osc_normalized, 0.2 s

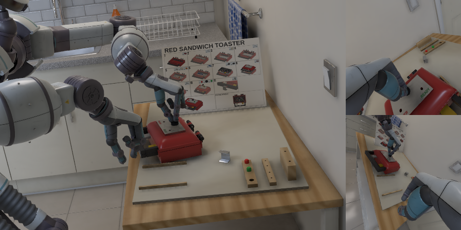R 517 -330 179, 0 0 -100, 74 67 0, 7, tips 22 39 153, 24 78 155, 8 54 93. L 635 60 129, 7 0 -100, -100 -1 -7, 0, tips 21 -49 153, 25 -64 155, 9 -54 89. Base. Camera 729 -1575 754, -5 93 -35, 99 2 -11

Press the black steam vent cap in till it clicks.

[0.003, 0.000, 0.004, 0.000, 0.000, 0.000, 0.88, 0.000, -0.013, 0.000, 0.000, 0.009, 0.000, 0.000, 0.000, 0.000, -0.003, 0.005, 0.009, 0.000, 0.000, 0.000, 1.00, 0.000, 0.000, 0.000, 0.000, 0.000, 0.000, 0.000, 0.000, 0.000, 0.000, 0.000, 0.000]
